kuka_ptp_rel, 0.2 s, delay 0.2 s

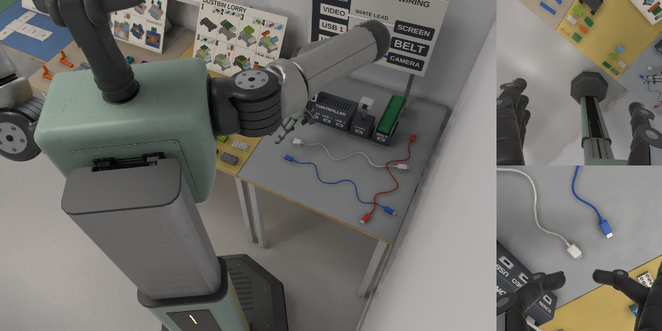R joints 81 58 -122 95 -49 -7 8, 458 -376 819, 2 4 -100, -46 89 3, 31, tips 0 -25 129, 23 102 130, 0 23 131, -23 102 130. L joints 151 15 -135 82 -84 60 -135, 532 183 1387, 0 0 -100, 0 -100 0, 126, tips 0 76 145, 23 -74 147, 0 -74 147, -23 -74 147. Torso joints 844. Base. Camera -489 -248 1938, 58 4 -81, -6 -99 -10

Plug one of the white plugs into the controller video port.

R: PTP_REL {A1 -0.73, A2 -1.47, A3 -1.13, A4 -2.47, A5 1.59, A6 1.20, A7 -7.89}
R: GRIP(30.9)
L: PTP_REL {A1 -0.04, A2 -0.04, A3 -0.04, A4 -0.08, A5 0.01, A6 0.02, A7 -0.05}
